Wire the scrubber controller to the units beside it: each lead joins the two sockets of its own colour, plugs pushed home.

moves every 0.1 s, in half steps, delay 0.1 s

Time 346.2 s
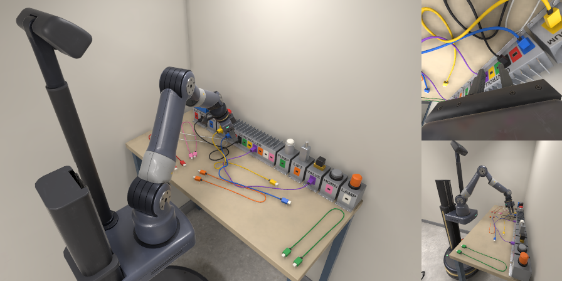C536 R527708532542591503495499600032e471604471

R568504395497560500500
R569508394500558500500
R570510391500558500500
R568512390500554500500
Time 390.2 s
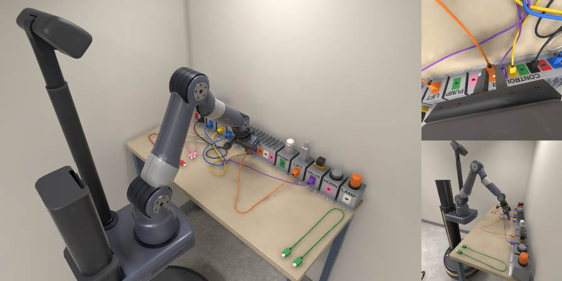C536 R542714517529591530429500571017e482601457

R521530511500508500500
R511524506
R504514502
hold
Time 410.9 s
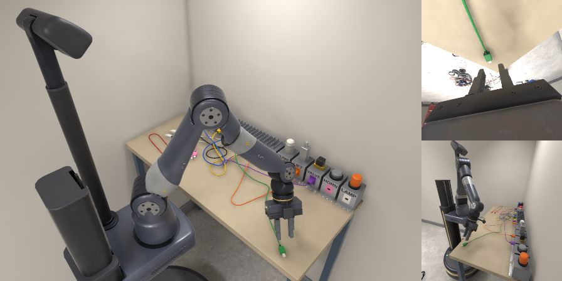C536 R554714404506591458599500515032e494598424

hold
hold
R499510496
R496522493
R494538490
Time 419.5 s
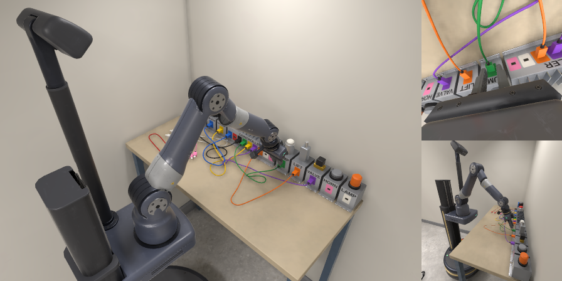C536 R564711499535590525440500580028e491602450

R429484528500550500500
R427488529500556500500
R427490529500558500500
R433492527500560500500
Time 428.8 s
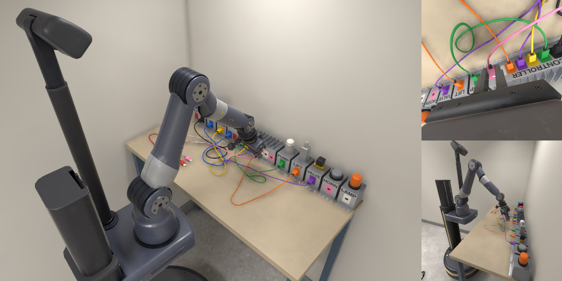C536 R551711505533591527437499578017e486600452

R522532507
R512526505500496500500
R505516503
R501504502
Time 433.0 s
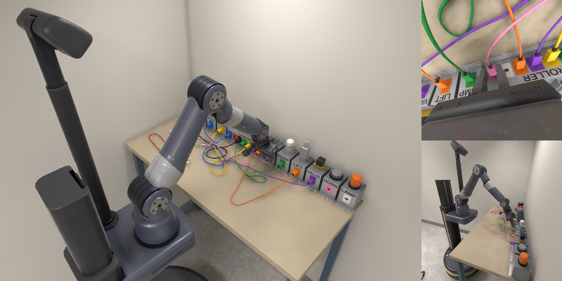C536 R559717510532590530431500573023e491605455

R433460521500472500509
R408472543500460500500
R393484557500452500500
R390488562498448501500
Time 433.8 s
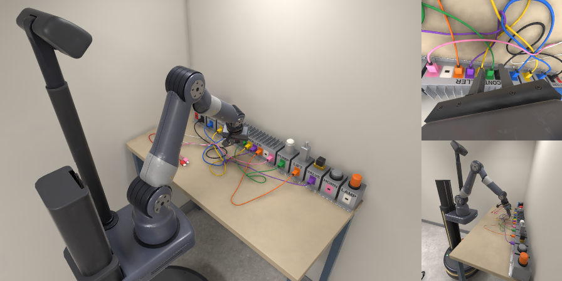C536 R520708530507590543401501515032e475598458

R390500559498442501500
R390502559500444500500
R390504559501446502500
R388508558501448502500
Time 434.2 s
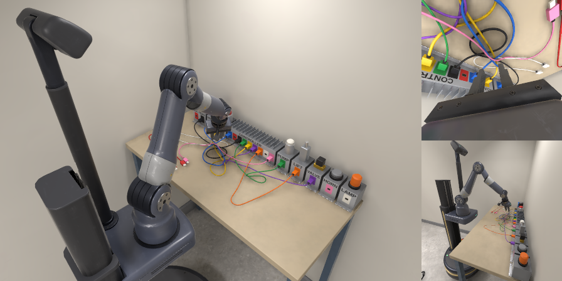C536 R496708543489591541404501473032e470600466

R391510555500452500500
R390510556500454500500
R393510557501454502500
R394512555500456503500
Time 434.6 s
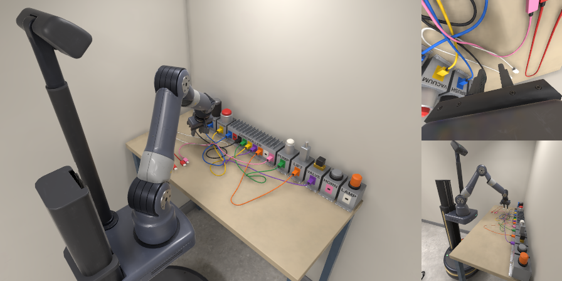C536 R472710556476591534420501440032e463605476

R400512550498458501500
R411512544500460500500
R434508531501470502500
R456504520501480502500
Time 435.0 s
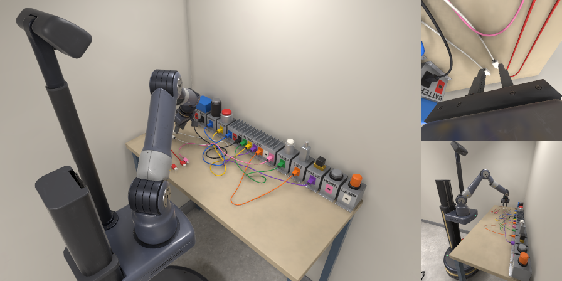C536 R452713567466591524442500419032e457613485

R477502510501488502500
hold
hold
hold
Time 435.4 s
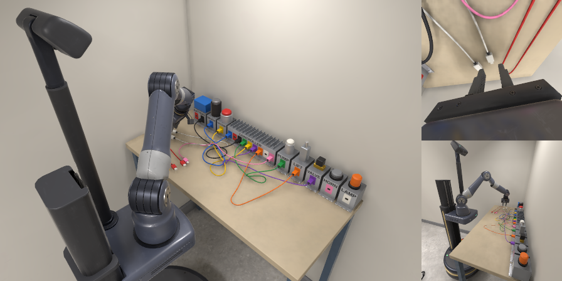C536 R447714569464591522448500415032e456615487

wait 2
R502498499
hold
R502498499
hold
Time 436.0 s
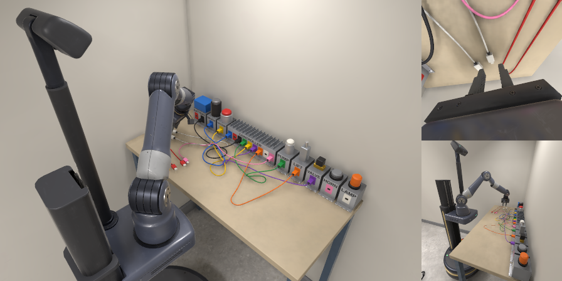C536 R448714569464591522448500415032e456615487

hold
R497508500
R493520501
R488536505
R487546506500500497500
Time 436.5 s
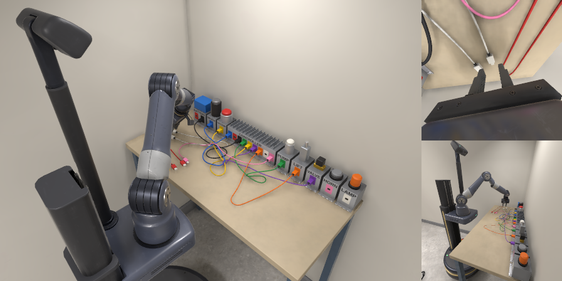C536 R447717570464591522448500415032e456617489

R493544504
R497532500500500500500
R500520497
R500514497
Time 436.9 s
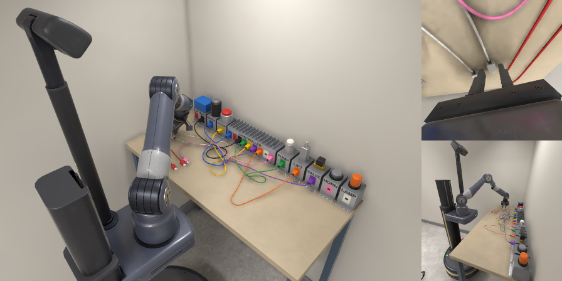C536 R445726571464591522448500415032e456621493

hold
R500500497
R500498497500500500468
hold
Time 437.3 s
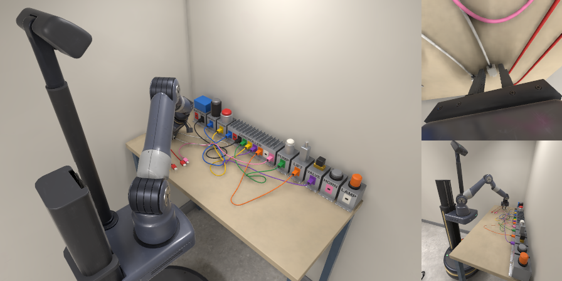C536 R445727571464591522448500415032e456622493

hold
hold
hold
hold
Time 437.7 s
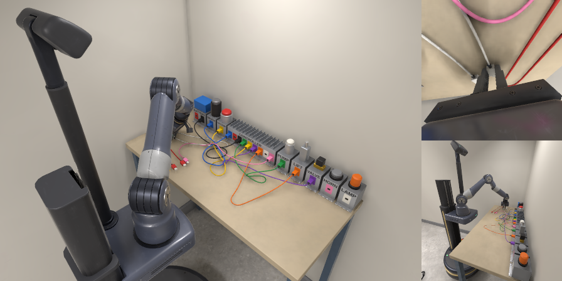C536 R445727571464591522448500415017e456622493

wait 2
R499486498
R499470498
R500446497
R503430497
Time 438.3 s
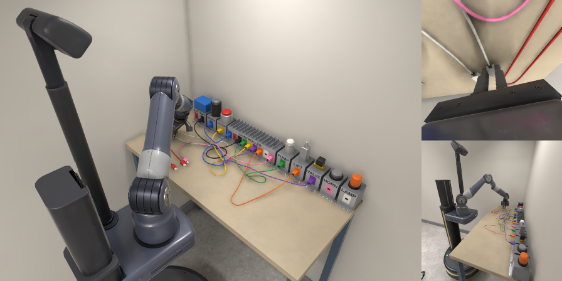C536 R445723571464591522448500415017e455619491

R513422491500508500500
R530426479500516500500
R558440460500532500500
R585456442500548500500
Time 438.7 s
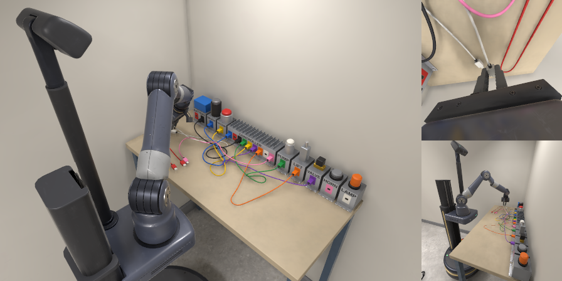C536 R450708568466591525441500420017e457609481

R598464433502556499500
R600466429502556499500
R598472427500556500500
R600476426500558500500
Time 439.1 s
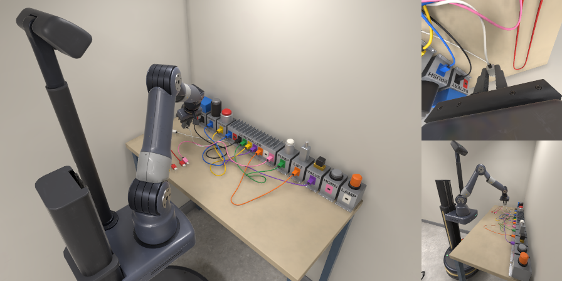C536 R470700554479590537413500450017e461598465

R600482426499560498500
R601486425499560498500
R603494426499558498500
R603500426499558498500
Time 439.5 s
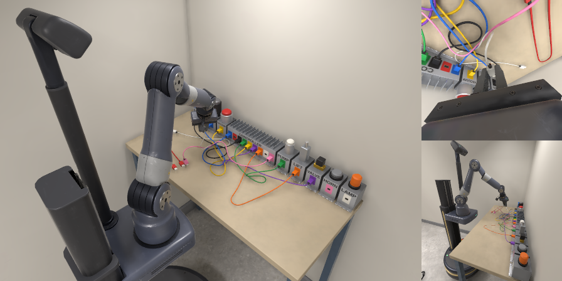C536 R492697538497591542400500492017e463592453

R603506429500560500500
R607512431500560500500
R608520435499558498500
R610526438499560498500
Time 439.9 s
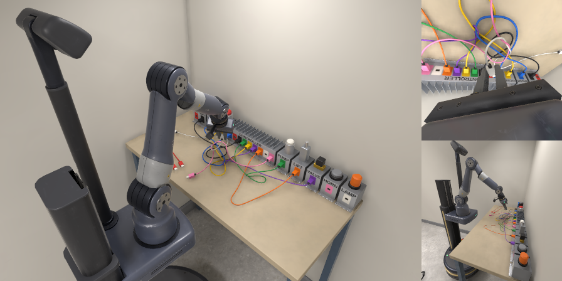C536 R514699523514591540406499535017e468592449

R611534448499558498500
R610540459499550498500
R601546473500534497500
R589548483500518497500
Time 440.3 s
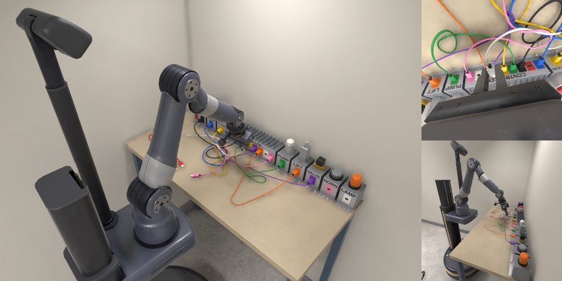C536 R538707512529591531427500569017e479597452

R563544496500508500500
R538538504500504500500
R519532507
R511524506
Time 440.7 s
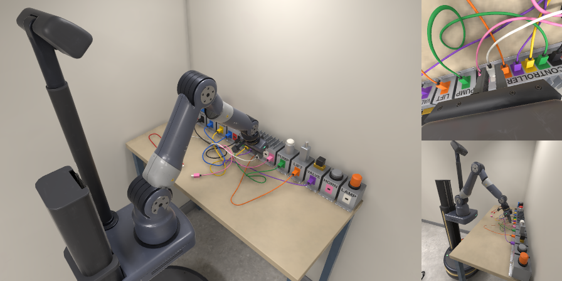C536 R550716512531591529432500573017e487603457

R505514503
hold
hold
hold
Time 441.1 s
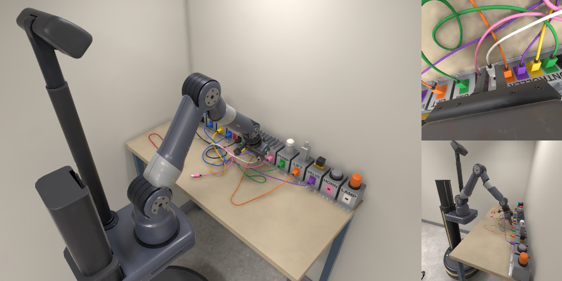C536 R551719513531591529432500573017e489605458

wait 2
R499498498
hold
R496498498
hold
R499498498
hold
R502500499
R504500502
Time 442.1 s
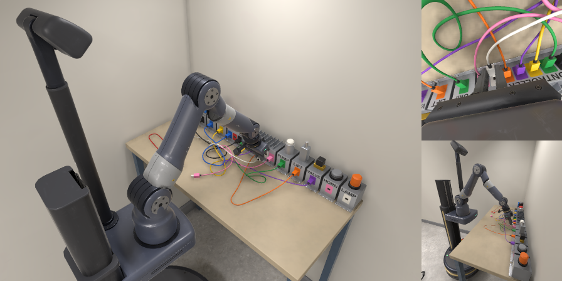C536 R551719513531591529432500573017e489605458

R507500505498500501500
R508500506
R508500509
R507498508
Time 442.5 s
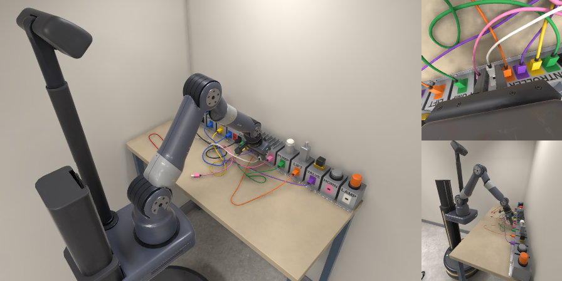C536 R553719514530591528432500573017e490606459

R507498505
R507498505
R508498506
R509500508
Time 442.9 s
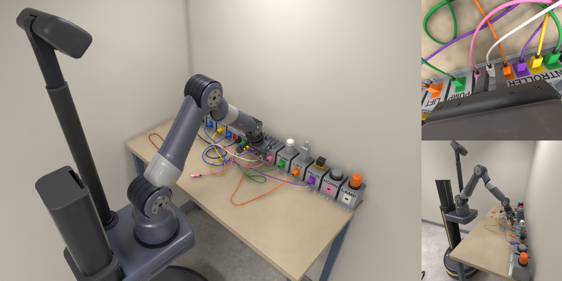C536 R554719516530591528432500573017e490607460

R512500511
R515500514
R519500518
hold
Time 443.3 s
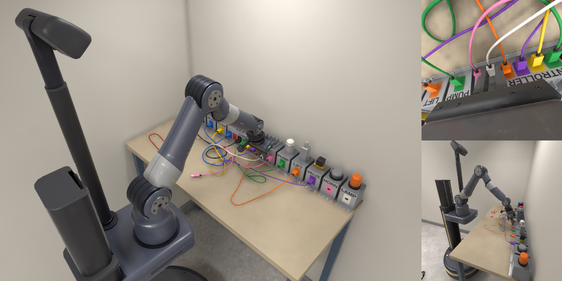C536 R555719516529592527432500573017e491608461

hold
R508500506
R500500500
R499500498
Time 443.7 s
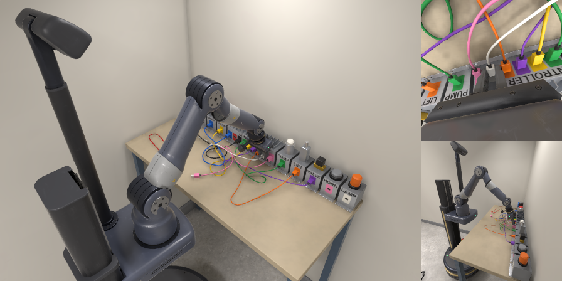C536 R556719517530591528432500573017e491608461

R497500497
hold
R497500497
hold
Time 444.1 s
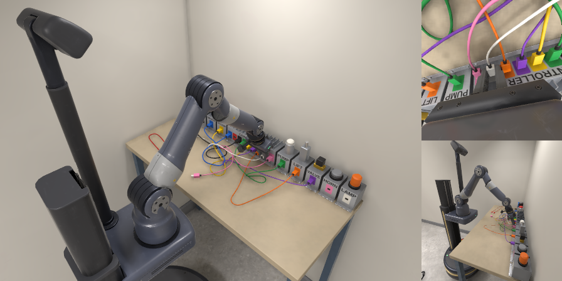C536 R556719517531591528432500573017e491608460

hold
hold
R497500497500500500510
R496500495500500500506
R497498497
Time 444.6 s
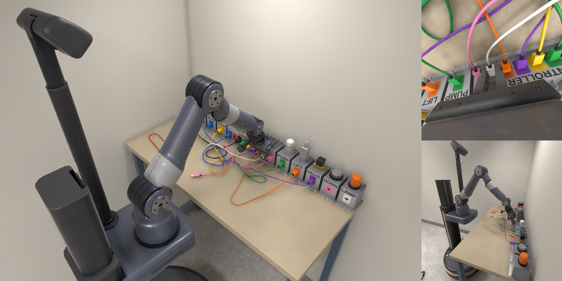C536 R555719517531591529432500573023e491608460

hold
hold
R496488495
R492476491
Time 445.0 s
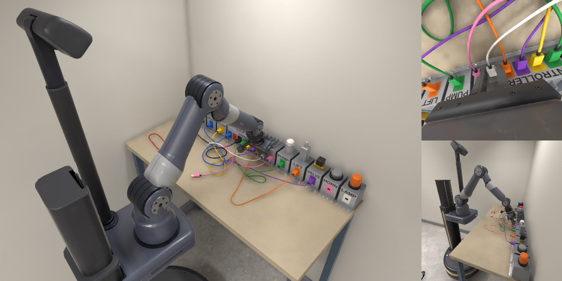C536 R555719517531591528432500573023e490607460

R481468487500490500500
R467466484500478500509
R451468484500462500500
R439478485500446500500
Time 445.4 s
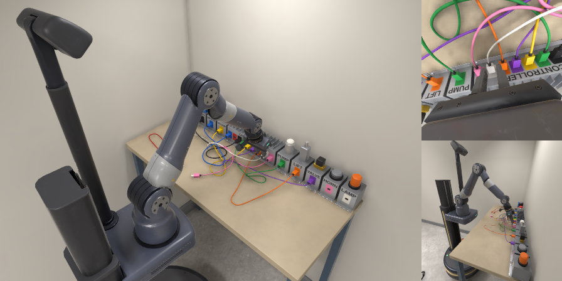C536 R550712514528591532424500565030e486601455

R434486486501438502500
R436490487500438503500
R440494489498438501500
R444494488500436500500
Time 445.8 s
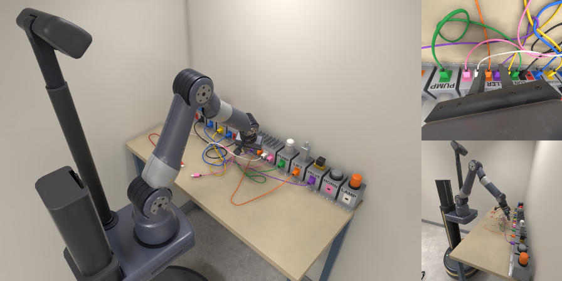C536 R536709512511591540403500526032e482598450

R448496487500436500500
R447498488500436500500
R444500488501436502500
R444500485501438502500
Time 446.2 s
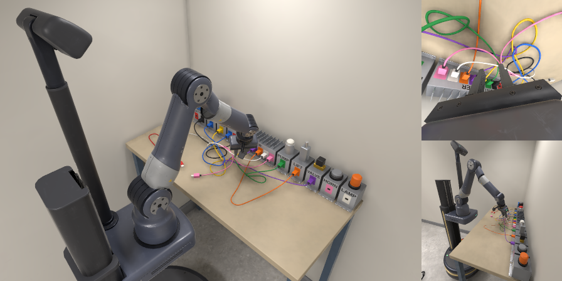C536 R524709510492591541402500479032e482597449

R442502482500438500500
R439502482500438500500
R436504482498438501500
R438504480498438501500
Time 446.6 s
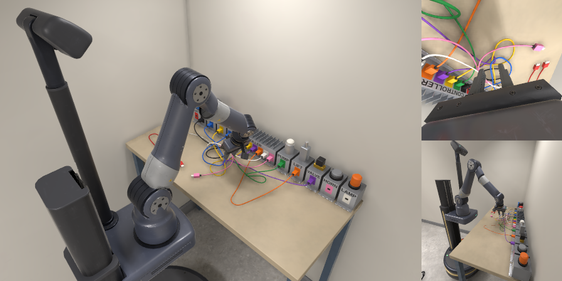C536 R512710506474591533422500437032e481597450

R435506480501438502500
R432508477501438502500
R429510477500438500500
R428510475500438500500
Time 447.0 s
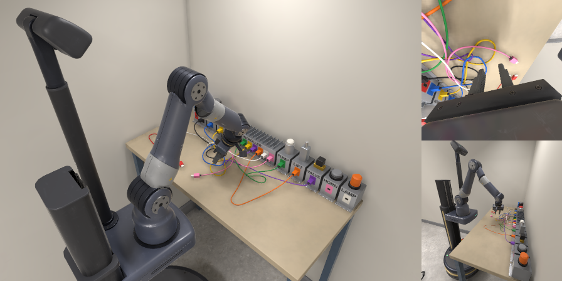C536 R497711502462591518459500409032e478597453

R434508476498442501500
R445508479498450501500
R460506485501464502500
R475504490501478502500
